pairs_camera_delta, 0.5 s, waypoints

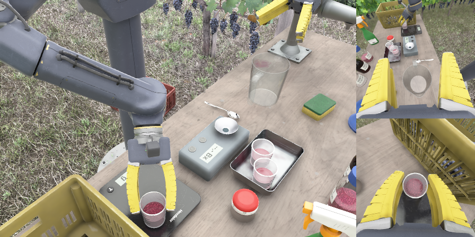R -55 197 704, 7 100 -6, -100 6 -6, 55. L 287 -260 938, -65 75 -13, -69 -51 52, 110. Camera 1595, -1 -73 -69

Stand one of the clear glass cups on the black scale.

R: position x=+0 y=+9 z=+8 grip=+13
